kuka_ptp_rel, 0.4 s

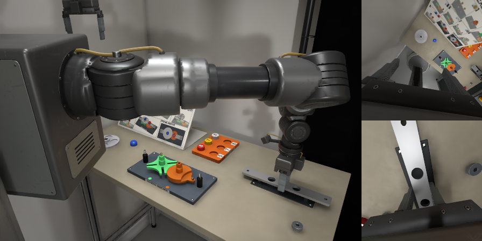R joints 94 78 -126 83 -58 5 -147, 373 -653 24, 0 0 -100, 89 -46 0, 38. L joints 140 -6 -126 69 -75 61 156, 539 50 470, 0 0 -100, 0 -100 0, 110. Torso joints 817. Base. Camera -363 -446 586, 89 16 -42, 17 -99 -2

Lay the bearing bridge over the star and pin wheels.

R: PTP_REL {A1 4.42, A2 1.90, A3 3.13, A4 9.62, A5 -7.22, A6 -4.20, A7 6.36}
R: GRIP(0.3)
L: PTP_REL {A1 -0.01, A2 0.16, A3 0.07, A4 0.14, A5 0.01, A6 -0.10, A7 0.02}
